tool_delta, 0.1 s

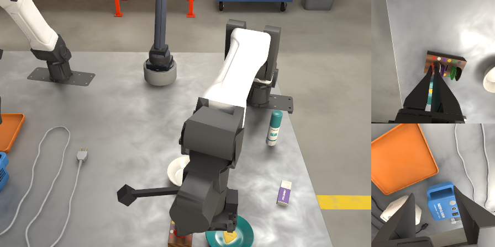R -437 502 588, 0 100 1, 98 0 -21, 75. L -5 576 359, -1 100 0, 10 0 100, 7. Camera 618, 1 66 75, 100 -1 0

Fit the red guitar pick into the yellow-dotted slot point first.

R500500500 L501499498500500500500
